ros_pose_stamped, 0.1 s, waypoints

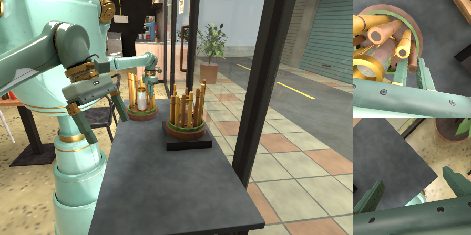R 417 -216 333, 40 0 -91, 0 -100 0, 110. L 145 469 162, 0 0 -100, 87 -49 0, 17. Base. Camera 721 -544 567, -33 84 -44, 93 38 3
right_pose: {position: {x: 0.4166, y: -0.2163, z: 0.3327}, orientation: {x: -0.978, y: 0.000, z: -0.207, w: 0.001}}
right_gripper: {position: 0.1100}
left_pose: {position: {x: 0.1451, y: 0.4687, z: 0.1616}, orientation: {x: -0.864, y: -0.504, z: 0.001, w: 0.002}}
left_gripper: {position: 0.0167}
base: {forward: 0.0000, left: 0.0000, turn_left: 0.000}

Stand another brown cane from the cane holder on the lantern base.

right_pose: {position: {x: 0.4163, y: -0.2156, z: 0.3323}, orientation: {x: -0.978, y: 0.000, z: -0.207, w: 0.001}}
left_pose: {position: {x: 0.1449, y: 0.4689, z: 0.1607}, orientation: {x: -0.864, y: -0.504, z: 0.000, w: 0.002}}
left_gripper: {position: 0.0003}
base: {forward: -0.0002, left: -0.0001, turn_left: 0.000}
